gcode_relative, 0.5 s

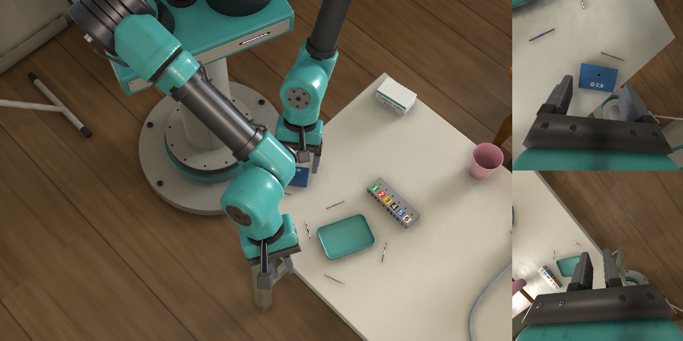R 792 -112 159, 40 11 -91, -20 -96 -20, 20. L 564 35 42, 35 -24 -90, -56 -83 0, 74. Camera 1121 -281 1350, -40 16 -90, 42 91 -3

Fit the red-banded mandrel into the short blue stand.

T2 G91 G1 X0.9 Y-0.1 Z-18.2
